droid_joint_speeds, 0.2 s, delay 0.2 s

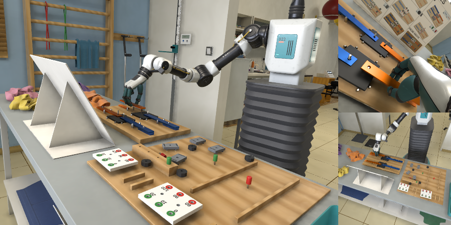R joints 25 39 81 33 -68 3, 544 -516 62, 1 -4 -100, 99 -16 2, 19, tips 15 30 124, 23 63 125, 7 63 125, -10 43 56, -22 42 51. Torso joints 332. Base. Camera 1328 350 315, -75 -61 -24, -64 76 7

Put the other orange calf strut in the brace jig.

[-0.02, -0.04, -0.07, -0.02, 0.09, -0.03, 0.96, 0.000, 0.000, 0.000, 0.000, 0.000, 0.000, 0.000, 0.000, 0.000, 0.000, 0.000, 0.000, 0.000, 0.000, 0.000, 0.000, 0.000, 0.000, 0.00]
